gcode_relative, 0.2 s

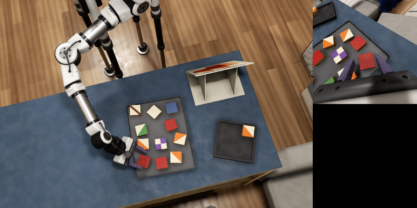R 737 -353 52, 55 38 -74, 56 -83 -1, 61. Base. Camera 1032 -360 1433, -32 14 -94, 58 81 -7

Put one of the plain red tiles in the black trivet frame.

G91 G1 X2.5 Y1.3 Z-10.0
